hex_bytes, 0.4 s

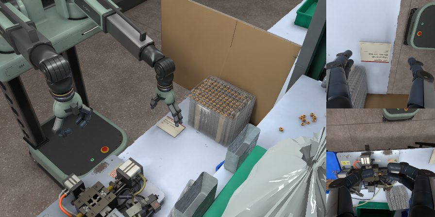R -287 763 670, 0 100 0, 66 0 76, 26, tips 0 -22 129, 12 21 131, -12 21 130. L 2 954 921, 1 100 0, -75 1 66, 126, tips 0 73 146, 12 -71 147, -12 -72 147. Camera 1034, -1 71 71, 100 1 0

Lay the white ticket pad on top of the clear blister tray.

800800800800800800C9580080080080080080080080080079E7A391E800800800000800800800800800800800800800
